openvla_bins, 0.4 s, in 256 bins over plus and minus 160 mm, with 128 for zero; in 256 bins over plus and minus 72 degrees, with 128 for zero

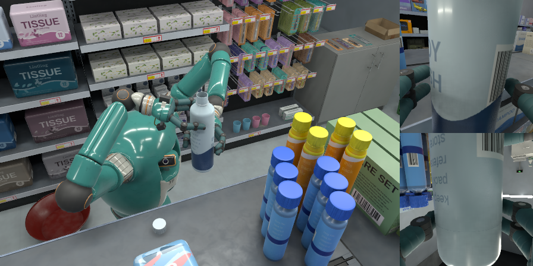R 7 -43 968, 97 23 2, 13 -62 77, 62, tips 0 -38 145, 12 41 147, -12 40 147. L 8 42 1037, -19 62 -76, -98 -13 14, 86, tips 0 53 146, 12 -49 147, -12 -51 147. Camera 2078, 1 -77 -64

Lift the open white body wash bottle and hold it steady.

128 128 128 128 128 128 95 128 128 128 128 128 128 128 128 128 123 143 110 128 128 128 151 128 125 128 128 133 128 128 132 128
